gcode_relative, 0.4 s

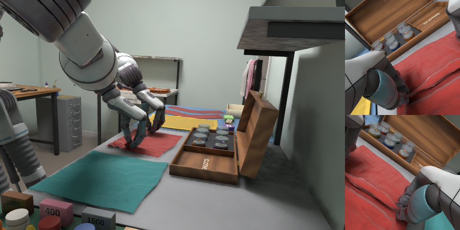R 484 -26 807, 1 0 -100, 99 -14 1, 0, tips 21 46 155, 31 63 155, 6 60 154. L 529 162 807, 2 -1 -100, -97 24 -2, 0, tips 21 -47 154, 30 -64 155, 6 -61 154. Camera 648 -844 1096, -3 98 -22, 100 5 6

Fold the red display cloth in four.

T1 G91 G1 X0.5 Y0.3 Z0.5 A0.0 B0.0 C0.0 S7.4
T1 M100 (thumb) -1.0 -20.0 2.9
T1 M100 (index) 0.0 21.5 4.2
T1 M100 (middle) -0.3 15.8 2.1
T2 G91 G1 X1.2 Y-0.5 Z0.2 A0.0 B0.0 C0.0 S17.3
T2 M100 (thumb) -0.1 26.0 3.7
T2 M100 (index) 0.7 -25.2 3.9
T2 M100 (middle) -1.2 -22.7 3.0
